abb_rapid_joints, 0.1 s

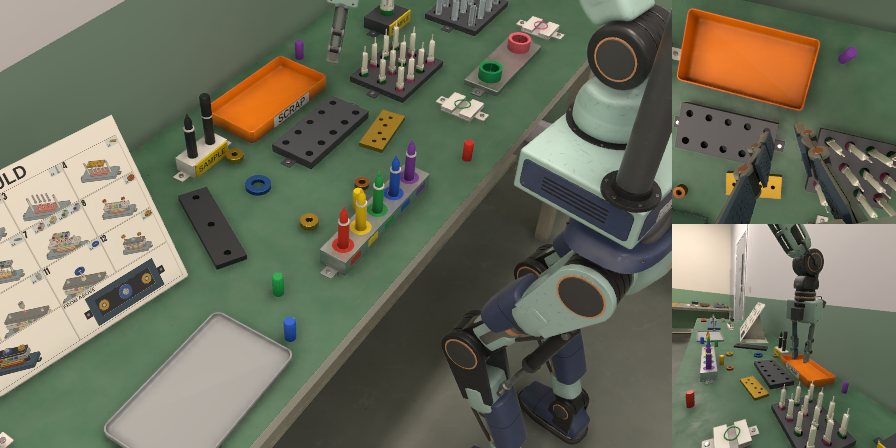R joints 3 39 11 93 -4 42 -28, 597 69 126, 11 8 -99, 59 -81 0, 32. Torso joints 373. Base. Camera -388 1126 1051, 48 -52 -70, -73 -68 1
MoveAbsJ [2.7,39.0,10.6,92.5,-3.7,42.2,-28.1], vmax, fine, tool0;
g_MoveTo 31.6;
Set_torso [372.5];
Set_base [0.0,0.0,0.0];

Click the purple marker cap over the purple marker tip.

MoveAbsJ [4.6,45.4,10.4,82.4,-3.2,44.1,-29.7], vmax, fine, tool0;
Set_base [0.0,0.1,0.0];
